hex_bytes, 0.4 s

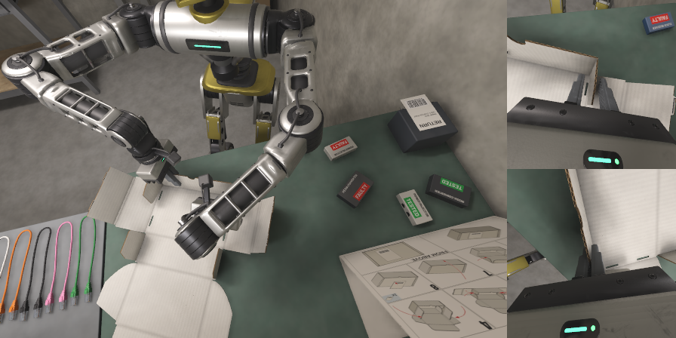R -273 598 235, 18 96 -21, -19 -17 -97, 3. L -113 580 170, 10 82 57, 98 0 -19, 26. Base. Camera 641, -7 91 40, 100 8 0

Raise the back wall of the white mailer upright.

7FC8118068587FC820FFB7A17FC4FA8CC5A14F0A08800800800
